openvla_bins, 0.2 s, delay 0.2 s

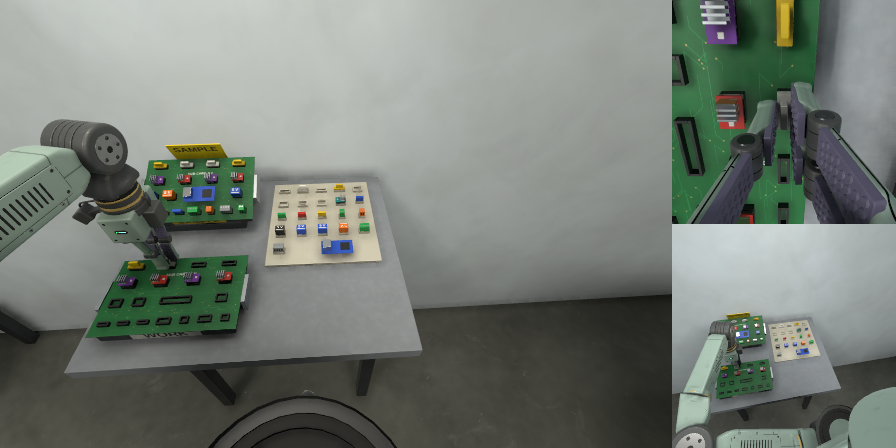R -336 66 586, 0 69 72, -7 -72 69, 9. Base. Camera 528, 0 -69 -72

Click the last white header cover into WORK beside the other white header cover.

128 124 124 128 128 128 41 128 128 128
